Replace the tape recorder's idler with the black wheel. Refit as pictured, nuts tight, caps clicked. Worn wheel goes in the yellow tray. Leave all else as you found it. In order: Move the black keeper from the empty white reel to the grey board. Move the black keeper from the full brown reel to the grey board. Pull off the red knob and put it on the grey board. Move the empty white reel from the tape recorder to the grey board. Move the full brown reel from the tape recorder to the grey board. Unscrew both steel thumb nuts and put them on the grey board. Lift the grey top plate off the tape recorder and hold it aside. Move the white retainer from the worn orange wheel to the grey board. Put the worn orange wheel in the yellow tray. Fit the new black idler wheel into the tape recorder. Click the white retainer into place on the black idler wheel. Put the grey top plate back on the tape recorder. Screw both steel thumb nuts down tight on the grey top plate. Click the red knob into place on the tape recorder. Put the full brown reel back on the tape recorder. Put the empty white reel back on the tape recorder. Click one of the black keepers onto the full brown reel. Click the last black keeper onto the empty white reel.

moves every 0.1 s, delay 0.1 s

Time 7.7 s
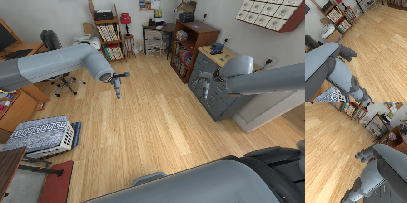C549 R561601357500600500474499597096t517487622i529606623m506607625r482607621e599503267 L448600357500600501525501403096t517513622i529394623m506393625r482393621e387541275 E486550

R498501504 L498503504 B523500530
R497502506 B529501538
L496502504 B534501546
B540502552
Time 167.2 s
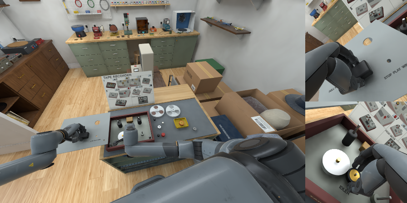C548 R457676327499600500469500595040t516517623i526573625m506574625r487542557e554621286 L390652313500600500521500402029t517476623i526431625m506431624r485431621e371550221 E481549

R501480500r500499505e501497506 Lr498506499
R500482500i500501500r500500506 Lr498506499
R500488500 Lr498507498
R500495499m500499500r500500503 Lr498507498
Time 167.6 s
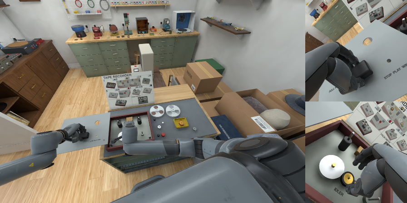C548 R457668327499600500469499595050t517514623i527580625m506580625r487540564e555621288 L390652313500600500521500402029t517476623i526431625m506431624r485431621e371550221 E481549

Lr498507498
Rr500500501 Lr498506498
Lr498506498
Rt500499500i500502500m500499499 Lr498506499
Rt500493501i501509501m500487493 Lr498506499
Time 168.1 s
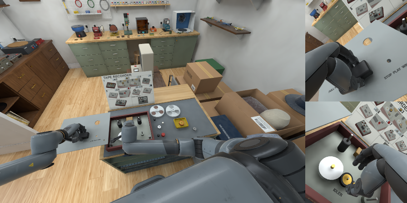C548 R457668327499600500469500595049t517514623i527580625m506579625r487541567e555621288 L390652313500600500521500402029t517476623i526431625m506431624r485431621e371550221 E481549

Rt500483501i502518501m500471477 Lr498506499
Rt500477499i502522499m500467460 Lr498507498
Rt500480498i501517498m500478463 Lr498507498
Rm500492476 Lr498507498
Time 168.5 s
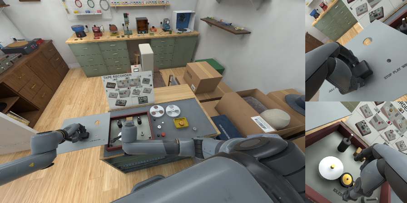C548 R457668327499600500469500595065t517492623i529603625m506545588r487541567e555621288 L390652313500600500521500402029t517476623i526431625m506431624r485431621e371550221 E481549

Rm500499488 Lr498506498
Rm500500494 Lr498506498
Rm500500496 Lr498506499
R501499500t500507502i500498501 Lr498506499
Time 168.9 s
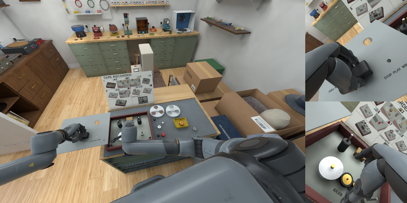C548 R457668327499600500469500595070t517487622i529604624m506544576r487541567e555621288 L390652313500600500521500402029t517476623i526431625m506431624r485431621e371550221 E481549

R506497502t500514502i499493501 Lr498506499
R512494504t500517499i499489501 Lr498507498
R520494508t500513495i499488499 Lr498507498
R528496512500501500500t500511489i499490495 Lr498507498
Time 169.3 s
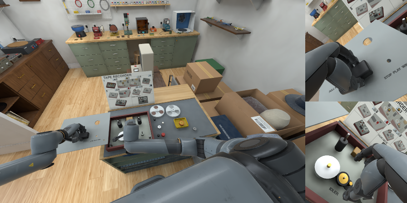C548 R462666330499600500469500595047t517504622i528592625m506544575r487541567e559620288 L390652313500600500521500402029t517476623i526431625m506431624r485431621e371550221 E481549

R533498514t500512486i499490489e528493501 Lr498506498
R535499516t500511489i499489485e531491502 Lr498506498
R536501516t500511494i499490489e530490500 Lt508451474r498506499
R536501516t500510498i499490494 Lr498506499
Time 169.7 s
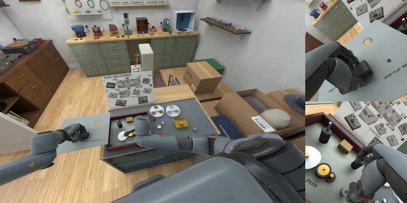C548 R476665337499600500470499595027t517518608i527577611m506544575r487541567e572616288 L390652313500600500521500402029t517476623i526431625m506431624r485431621e371550221 E481549

R536502515t500505499i499490498 Lr498506499
R536503516i499494499 Lr498506498
R536504516i499495500 Lr498506498
R537505516i500497500e525484498 Lr498506498
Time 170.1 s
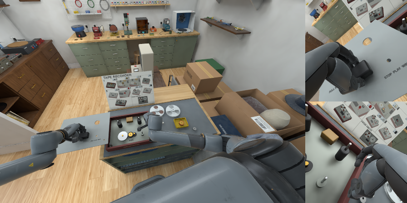C548 R492667344499600500469500595017t517523607i526569609m506544575r487541567e584611286 L390652313500600500521500402029t518476623i526431625m506431624r485431621e371550221 E481549

R536505516t500501500 Lr498506499
R535506515t500503500 Lr498505499
R535508515t501502500i500497499r500500499 Lr498506499
R535510515t500501500i500499500r500499500 Lr498506498
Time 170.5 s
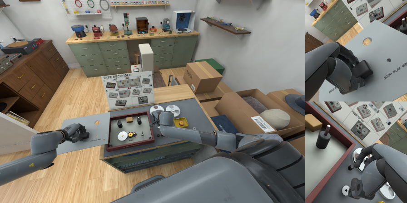C548 R507670351499600500469500595014t517525607i526566609m506544575r487541567e594605285 L390652313500600500521500402029t518476623i526431625m506431624r485431621e371550221 E481549

R532513514t500502499i500498499 Lr498506498
R528515512t500501500i500501500 Lr498506498
R520515508 Lr498506499
R511513504e501499501 Lr498505499
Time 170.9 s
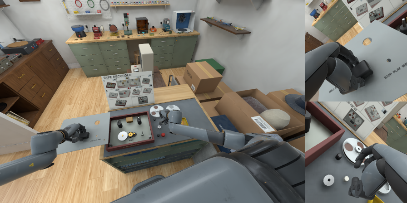C548 R519676357499600500469500595012t517526607i526565608m506544575r487540567e598602283 L390652313500600500521500402029t518476623i526431625m506431624r485431621e371550221 E481549

R505508502r500501500 Lr498505499
Lr498506498
Lr498506498
R500500499 Lr498506499
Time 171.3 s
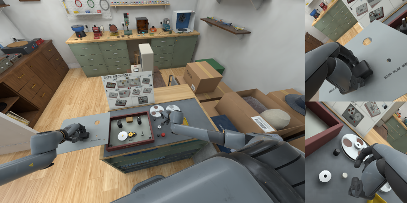C548 R520678358499600500469499595012t517526607i526566608m506544575r487541567e598601284 L390652313500600500521500402029t518476623i526431625m506431624r485431621e371550221 E481549

Lr498505499
Lr498505499
R499501499 Lr498506498
R494506497 Lr498506498
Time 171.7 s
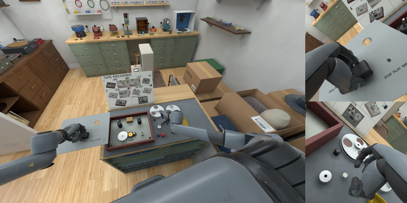C548 R520678357499600500469499595012t517526607i526566608m506544575r487541567e598602284 L390652313500600500521500402029t518476623i526431625m506431624r485431621e371550221 E481549

R492510496 Lr498506498
R495512497 Lr498506499
R498512499 Lr498505499
R500512499 Lr498505499
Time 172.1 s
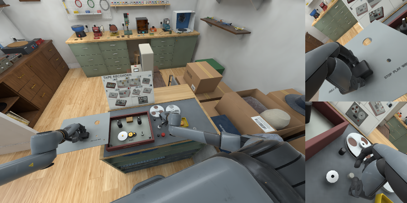C548 R518684357499600500469500595012t517526607i526566608m506544575r487541567e595605283 L390652313500600500521500402029t518476623i526431625m506431624r485431621e371550221 E481549

R500509499 Lr498506499
R500504499 Lr498506499
R501501500 Lr498506498
Lr498507498
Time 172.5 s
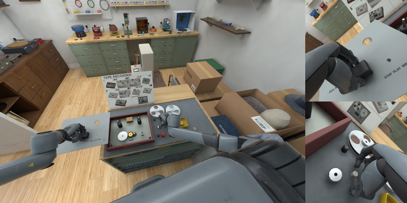C548 R518686356499600500469500595012t517526607i526566608m506544575r487541567e593606282 L390652313500600500521500402029t518476623i526431625m506431624r485431621e371550221 E481549

Lt507451474r498506498
Rt500504500i500496500 Lr498506499
Rt500505500 Lr498506499
Ri500496500 Lr498506499
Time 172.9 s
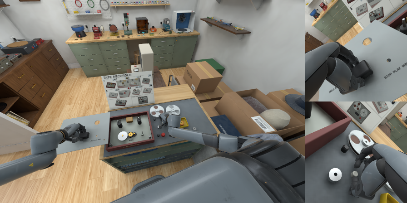C548 R518686357499600500469499595008t517529607i525563609m506544575r487541567e593606282 L390652313500600500521500402029t518476623i526431625m506431624r485431621e371550221 E481549

Ri500496500 Lr498506498
Ri500496500 Lr498507498
Rt500501500i500496500 Lr498507498
Rt500502500i500496500 Lr498506498
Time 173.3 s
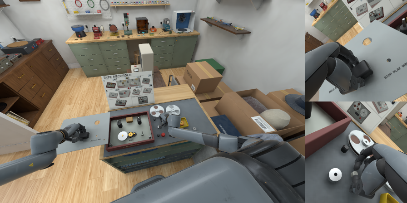C548 R518686357499600500469499595003t518532607i525558609m506544575r487541567e593606282 L390652313500600500521500402029t518476623i526431625m506431624r485431621e371550221 E481549

Rt500503500i500496500 Lr498506498
Rt500504500i500496500 Lr498506499
Rt500500499i500499500 Lr498506499
Rt501503498i500497498m500500499r500500499 Lr498506499
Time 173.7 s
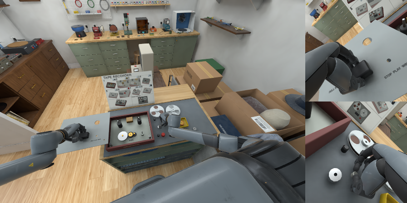C548 R518686357499600500469499595001t517533608i525556610m506544575r487541567e593606282 L390652313500600500521500402029t518476623i526431625m506431624r485431621e371550221 E481549

Rt501506497i500494496m500500497r500500497 Lr498506498
R501497500t501508497 Lr498507498
R500491499t501509497i499492496m500500497r500500497 Lr498506498
R498485498m500500497r500500497 Lr498506499
